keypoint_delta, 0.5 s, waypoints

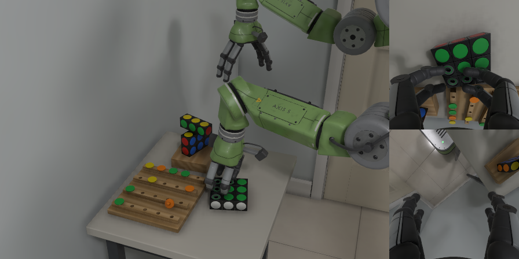R 133 552 1239, 0 100 0, -88 0 -48, 126, tips 18 -74 147, 18 74 147, -18 74 147, -18 -74 147. L 54 710 913, -11 99 9, -38 4 -92, 29, tips 18 22 128, 18 -23 130, -18 -23 131, -18 23 130. Base. Camera 1518, -1 52 86, 100 2 0

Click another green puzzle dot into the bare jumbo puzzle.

R498501501501499500501499500m500500500 L498491500498500497501499505t501502506i500499501m500500500r500499500 B500500500
